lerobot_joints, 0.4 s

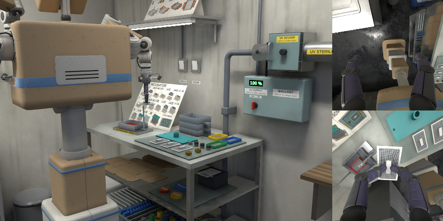R joints 116 3 108 128 60 8 -12, 241 -492 205, 0 -1 -100, -88 47 0, 7, tips 0 -10 145, 0 13 146. L joints 142 1 -129 82 -60 55 -102, 430 124 398, 0 0 -100, -1 -100 0, 126, tips 0 75 146, 0 -74 147. Torso joints 636. Base. Camera -1223 432 458, 80 -58 -18, -59 -81 -1
{"right_j1.pos": 115.9, "right_j2.pos": 3.2, "right_j3.pos": 107.7, "right_j4.pos": 128.2, "right_j5.pos": 59.9, "right_j6.pos": 8.0, "right_j7.pos": -11.8, "right_grip.pos": 5, "right_thumb_x.pos": 0.0, "right_thumb_y.pos": -10.0, "right_thumb_z.pos": 145.2, "right_index_x.pos": 0.0, "right_index_y.pos": 13.4, "right_index_z.pos": 145.7, "left_j1.pos": 142.0, "left_j2.pos": 0.9, "left_j3.pos": -129.2, "left_j4.pos": 82.2, "left_j5.pos": -60.0, "left_j6.pos": 55.0, "left_j7.pos": -102.4, "left_grip.pos": 100, "left_thumb_x.pos": 0.0, "left_thumb_y.pos": 74.5, "left_thumb_z.pos": 146.0, "left_index_x.pos": 0.0, "left_index_y.pos": -74.1, "left_index_z.pos": 146.5, "t1.pos": 636.5, "forward.pos": 0.0, "left.pos": 0.0, "turn_left.pos": 0.0}

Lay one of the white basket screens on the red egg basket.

{"right_j1.pos": 119.5, "right_j2.pos": 2.8, "right_j3.pos": 108.8, "right_j4.pos": 114.0, "right_j5.pos": 60.0, "right_j6.pos": 18.0, "right_j7.pos": 18.9, "right_grip.pos": 0, "right_thumb_x.pos": 0.0, "right_thumb_y.pos": -0.4, "right_thumb_z.pos": 141.1, "right_index_x.pos": 0.0, "right_index_y.pos": -0.2, "right_index_z.pos": 140.1, "left_j1.pos": 141.9, "left_j2.pos": 0.9, "left_j3.pos": -129.1, "left_j4.pos": 82.3, "left_j5.pos": -60.0, "left_j6.pos": 54.9, "left_j7.pos": -102.3, "left_grip.pos": 100, "left_thumb_x.pos": 0.0, "left_thumb_y.pos": 74.5, "left_thumb_z.pos": 146.0, "left_index_x.pos": 0.0, "left_index_y.pos": -74.1, "left_index_z.pos": 146.5, "t1.pos": 637.3, "forward.pos": 0.0, "left.pos": 0.0, "turn_left.pos": 0.0}
